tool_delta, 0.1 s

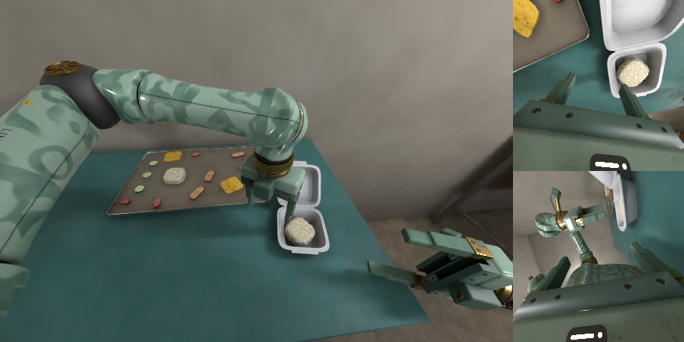R 229 299 123, -96 -1 27, -1 100 0, 110. L 29 319 236, 0 100 0, 88 0 -47, 80. Base. Head 17 41. Camera 400, 0 66 75, 100 0 0

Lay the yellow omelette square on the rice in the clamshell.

R500500500 L502467502500500483500 B500500500 E499500
